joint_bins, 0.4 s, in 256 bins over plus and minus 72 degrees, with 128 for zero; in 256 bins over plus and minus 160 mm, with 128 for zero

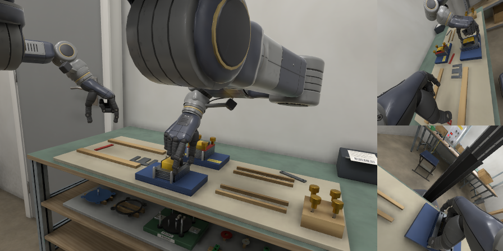R joints 13 80 -93 69 114 -102 -121, 398 -40 70, 0 3 -100, -100 1 0, 47, tips 15 4 124, 15 90 125, 7 43 74, -10 40 66, -21 39 59. L joints 84 90 -92 102 112 -57 -38, 435 299 145, 0 0 -100, -64 77 0, 46, tips 15 -5 125, 15 -88 125, 6 -44 74, -10 -40 66, -22 -39 60. Torso joints 561. Base. Camera -157 -336 329, 86 45 -23, 47 -88 4

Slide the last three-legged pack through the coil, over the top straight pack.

135 126 131 132 128 129 122 124 128 128 128 128 127 128 128 128 128 128 128 128 128 128 128 128 128 128 128 128 128 128 120 128 128 128 128 128 128 128 128 128 128 128 128 128 128 128 128 128 128 128
